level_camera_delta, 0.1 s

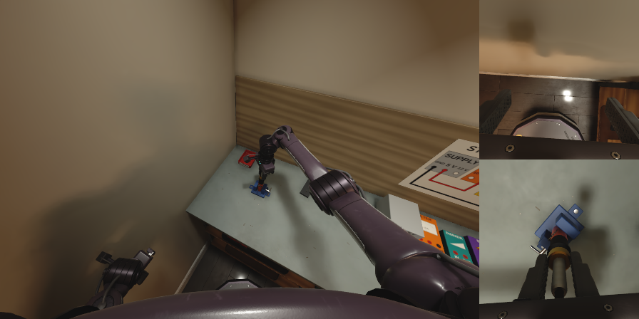R 115 667 483, 0 100 0, -32 0 95, 26. L -366 710 92, -31 93 17, 48 0 88, 110. Base. Camera 821, 0 75 66, 100 0 0

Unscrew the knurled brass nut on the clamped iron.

R501500499500446500474 L500500500500500500500 B500500500
